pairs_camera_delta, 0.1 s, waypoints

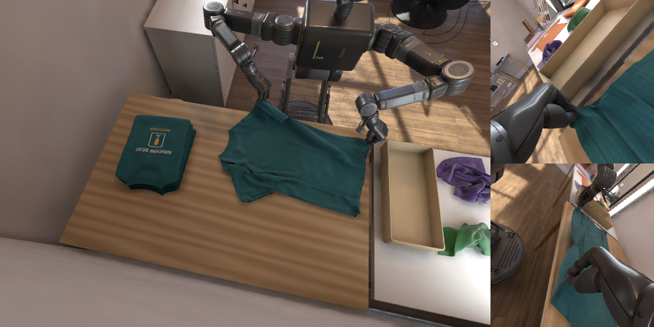R 76 -315 1176, -3 47 88, 87 45 -21, 0, tips 14 44 124, 22 49 125, 8 53 128, -13 47 122, -28 49 109. L 566 -98 1145, 1 40 92, -89 -42 20, 0, tips 12 -45 124, 21 -47 125, 2 -51 126, -12 -47 122, -27 -49 109. Base. Camera 1070, -1 -40 -92

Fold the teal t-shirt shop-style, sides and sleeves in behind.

R: position x=-3 y=+1 z=-15 rotation rx=-0.4 ry=-0.3 rz=-0.5 grip=+1 thumb thumb_x=+6 thumb_y=+35 thumb_z=-20 index index_x=-3 index_y=-21 index_z=-11 middle middle_x=-3 middle_y=-14 middle_z=-8 ring ring_x=+0 ring_y=+0 ring_z=+0 little little_x=+0 little_y=+0 little_z=+0 | L: position x=-2 y=-3 z=-18 rotation rx=-0.1 ry=+0.4 rz=-0.2 grip=+1 thumb thumb_x=+8 thumb_y=-35 thumb_z=-19 index index_x=-2 index_y=+20 index_z=-10 middle middle_x=+3 middle_y=+11 middle_z=-6 ring ring_x=+0 ring_y=+0 ring_z=+0 little little_x=+0 little_y=+0 little_z=+0 | base forward=+0 left=+0 turn_left=+0.0
